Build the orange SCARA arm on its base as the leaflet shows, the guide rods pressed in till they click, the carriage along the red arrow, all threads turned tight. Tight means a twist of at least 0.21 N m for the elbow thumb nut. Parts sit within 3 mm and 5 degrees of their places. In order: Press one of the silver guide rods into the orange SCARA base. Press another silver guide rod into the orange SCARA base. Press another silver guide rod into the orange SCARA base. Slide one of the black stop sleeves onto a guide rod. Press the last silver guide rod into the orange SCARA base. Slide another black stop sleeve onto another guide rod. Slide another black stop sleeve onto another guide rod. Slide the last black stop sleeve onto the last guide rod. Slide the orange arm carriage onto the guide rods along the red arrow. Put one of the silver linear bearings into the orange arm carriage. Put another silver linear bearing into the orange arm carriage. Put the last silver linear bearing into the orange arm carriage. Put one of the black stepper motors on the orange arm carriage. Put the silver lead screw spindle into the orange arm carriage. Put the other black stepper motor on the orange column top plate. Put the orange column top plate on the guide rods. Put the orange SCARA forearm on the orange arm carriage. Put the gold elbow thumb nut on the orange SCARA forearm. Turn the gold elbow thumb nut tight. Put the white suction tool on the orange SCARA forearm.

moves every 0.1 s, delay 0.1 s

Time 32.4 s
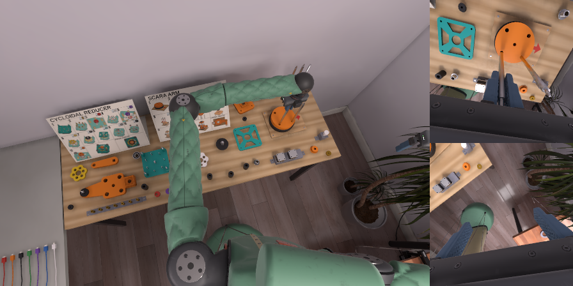C570 R681716323500600500600500492110e733667207 L589772397500600500597500526012e467708360

L500500499
L500502499
L500503498
L499503498
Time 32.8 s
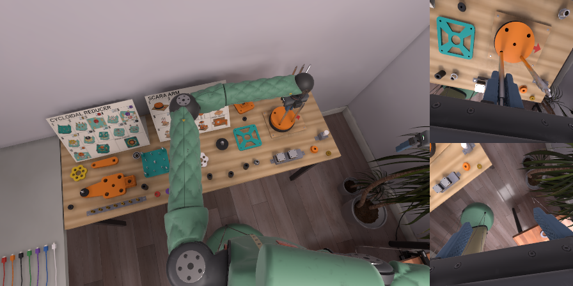C570 R681716323500600500600500492110e733667207 L589773397500600500597500526012e467709360

L499504499
L499504499
L499504499
L498503499
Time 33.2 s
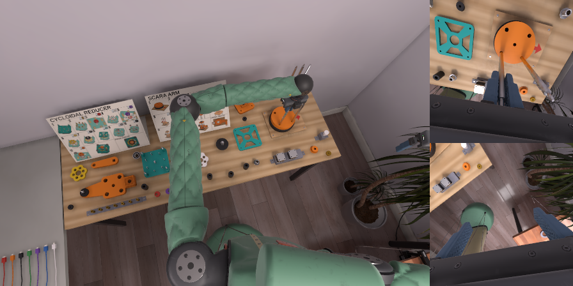C570 R681716323500600500600500492110e733667207 L589775397500600500597500526012e467710360

L498503499
L499504498
L499504498
L499504499
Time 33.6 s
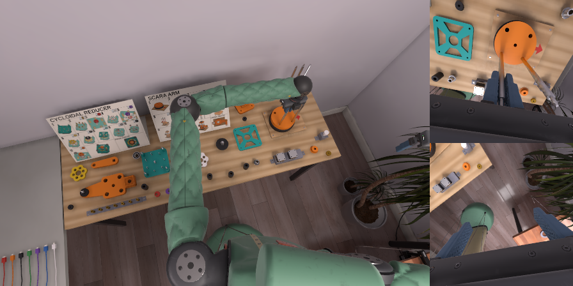C570 R681716323500600500600500492110e733667207 L589778397500600500597500526012e467711360

L499503499
L499503499
L499503499
L499504499
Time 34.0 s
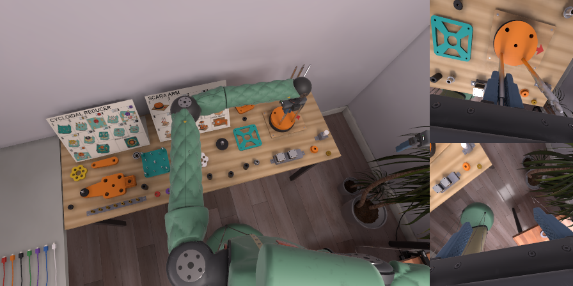C570 R681716323500600500600500492110e733667207 L589780397500600500597500526012e468712360

L499503499
L499503499
L499503498
L499503498
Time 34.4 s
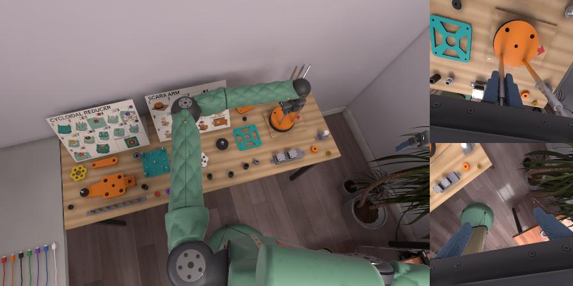C570 R681716323500600500600500492110e733667207 L589782397500600500597500526012e468713360

L499506499
L499508499
L498506499
L499503498
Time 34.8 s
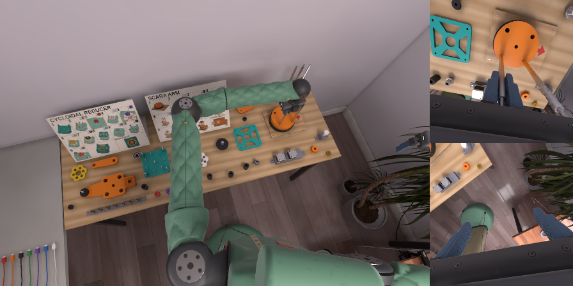C570 R681716323500600500600500492110e734667208 L589783397500600500596500526012e468713360

L499501498
L499499498
hold
hold
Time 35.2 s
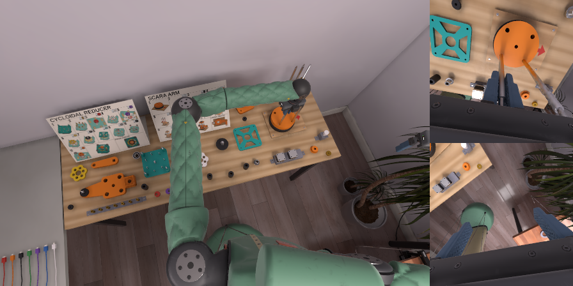C570 R681716323500600500600500492110e733667207 L589783397500600500596500526012e468713360

L499497498
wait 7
L499498499500500500516
hold
hold
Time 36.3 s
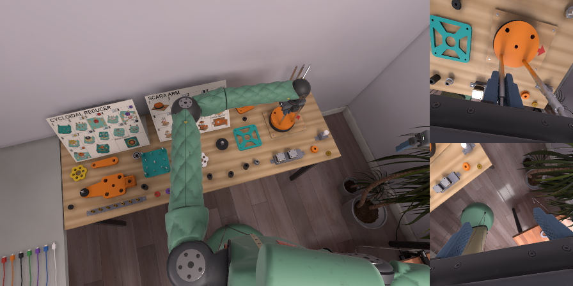C570 R681716323500600500600500492110e733667207 L589783397500600500597500526012e468713360

hold
hold
hold
hold
hold
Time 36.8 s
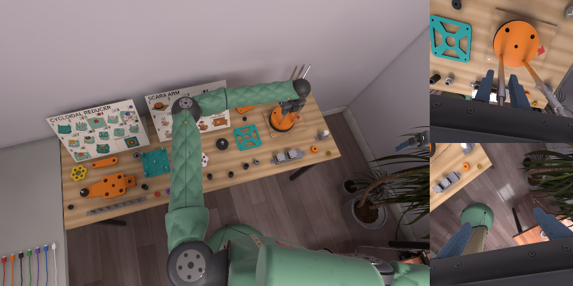C570 R681716323500600500600500492110e733667207 L589782397500600500597500526028e468713360

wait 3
R500499497
hold
R500499497
R500500497500500501500
R500500496e502510505
